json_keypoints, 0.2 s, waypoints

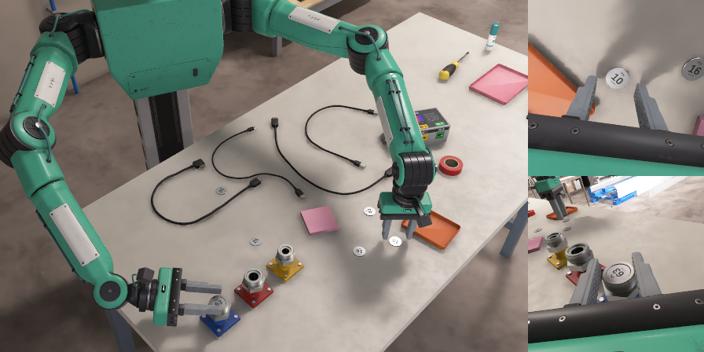R 830 -84 74, 33 93 -16, 94 -33 -1, 39. L 773 386 27, 0 -1 -100, -33 -94 1, 46. Base. Camera 1493 -222 1065, -68 25 -69, 35 94 0
{"right": {"points": [790.9, -195.3, 93.5, 802.2, -73.8, 74.3, 857.7, -93.3, 73.7]}, "left": {"points": [773.0, 387.3, 146.9, 761.8, 354.9, 27.2, 784.0, 417.2, 26.5]}, "base": [0.0, 0.0, 0.000]}

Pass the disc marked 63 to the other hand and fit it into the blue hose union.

{"right": {"points": [791.4, -195.7, 94.6, 802.1, -74.4, 73.6, 857.9, -93.9, 73.1]}, "left": {"points": [774.5, 385.2, 144.1, 763.0, 354.4, 24.0, 785.1, 416.7, 24.1]}, "base": [0.3, 0.3, 0.000]}
